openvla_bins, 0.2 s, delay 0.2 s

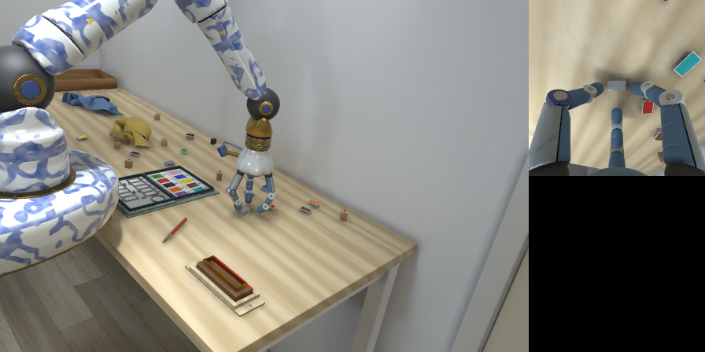R -37 68 1057, -14 91 39, 81 -13 58, 44, tips 0 -30 146, 26 15 147, -26 15 147. Base. Camera 517, 12 -91 -40

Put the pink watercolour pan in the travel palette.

128 130 129 128 128 128 61 128 128 128 128 128 128 129 128 128 128 128 128
